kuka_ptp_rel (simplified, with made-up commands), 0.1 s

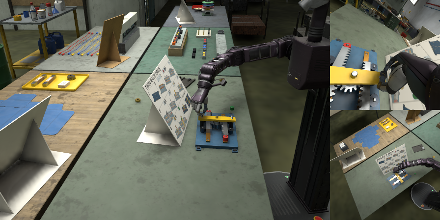R joints 83 1 -82 54 82 -51 8, 614 147 82, -4 13 -99, 70 71 6, 9, tips 15 24 91, 16 52 93, 6 38 53, -8 35 47, -18 36 43. Torso joints 647. Base. Camera 918 1327 739, -10 -88 -46, -99 13 -2

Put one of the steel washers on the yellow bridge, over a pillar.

PTP_REL {A1 -0.19, A2 0.06, A3 -0.11, A4 0.12, A5 -0.13, A6 0.20, A7 0.08}
GRIP(0.0)
